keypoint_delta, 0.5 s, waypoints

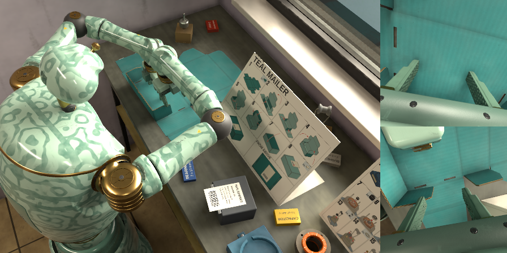R -55 1024 906, 13 99 8, 84 -15 52, 66. L -134 1101 1023, 1 100 1, 52 0 -85, 87. Base. Camera 1116, 0 80 60, 100 0 0

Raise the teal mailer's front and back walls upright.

R528485514500502501508498503 L500509500502502497497500505 B500500500
